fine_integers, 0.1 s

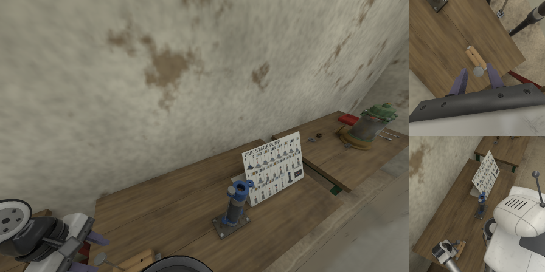R 449 169 276, -13 -28 -95, -90 43 0, 43. Base. Camera 247 -38 735, 71 -35 -61, -44 -90 0
44900,16934,27646,15361,-24209,2401,4324,0,0,0

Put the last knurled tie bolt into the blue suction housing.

44854,17066,25847,15360,-24223,2389,4324,-3,-14,-1
